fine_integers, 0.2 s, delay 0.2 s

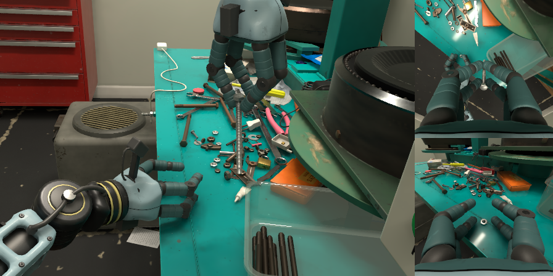R 346 210 28, 76 61 -22, 62 -78 0, 26, tips 19 -21 131, 19 21 131, -19 21 131, -19 -21 131. L 419 144 212, 10 7 -99, 68 -73 2, 0, tips 19 5 131, 19 -8 131, -19 -10 131, -19 10 131. Camera 293 -324 398, 14 87 -47, 99 -13 6
34578,21038,2778,-20559,-7225,-16445,2587,1856,-2100,13094,1857,2107,13118,-1857,2115,13103,-1857,-2096,13089,41876,14381,21182,-28903,-11430,-1855,0,1855,518,13063,1857,-773,13051,-1857,-1001,13105,-1857,1037,13100

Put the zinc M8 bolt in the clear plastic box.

31868,16716,6514,-19499,-9401,-14743,2551,1856,-2107,13091,1857,2119,13112,-1857,2114,13111,-1857,-2091,13076,46415,8210,21382,-30988,-2596,-4700,38,1855,387,12955,1857,-406,12881,-1857,-440,12946,-1857,474,12890
